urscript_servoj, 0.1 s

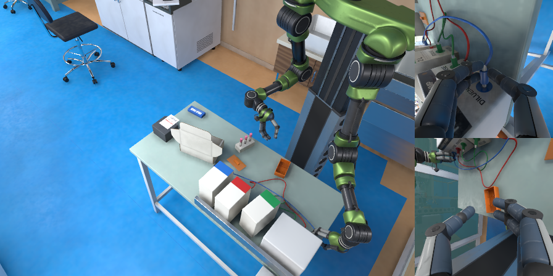R joints -2 -30 115 86 -97 64, 263 0 1045, 12 76 -64, 38 -63 -67, 30, tips 0 -24 145, 12 23 147, -12 23 146. L joints 59 11 74 9 -83 -134, 367 507 915, 28 -66 -70, -12 70 -70, 7, tips 0 14 144, 12 -9 146, -12 -11 147. Torso joints 808. Base. Camera 1025 699 2206, -30 -56 -77, -88 47 0
servoj([-0.0322, -0.5219, 2.0120, 1.5012, -1.6924, 1.1095]) # right
rq_move(195) # right
set_thumb([0.000, -0.024, 0.145]) # right
set_index([0.012, 0.023, 0.147]) # right
set_middle([-0.012, 0.023, 0.146]) # right
servoj([1.0254, 0.1944, 1.2890, 0.1493, -1.4568, -2.3312]) # left
rq_move(242) # left
set_thumb([0.000, 0.014, 0.144]) # left
set_index([0.012, -0.009, 0.146]) # left
set_middle([-0.012, -0.011, 0.147]) # left
set_torso([0.808])
set_base([0.000, 0.000, 0.0000])

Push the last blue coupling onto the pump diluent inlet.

servoj([-0.0331, -0.5207, 2.0110, 1.5013, -1.6916, 1.1102]) # right
set_index([0.012, 0.023, 0.146]) # right
servoj([1.0123, 0.2174, 1.2617, 0.1499, -1.4461, -2.3164]) # left
rq_move(255) # left
set_thumb([0.000, -0.011, 0.131]) # left
set_index([0.012, 0.011, 0.136]) # left
set_middle([-0.012, 0.011, 0.136]) # left
set_base([0.000, 0.000, -0.0001])
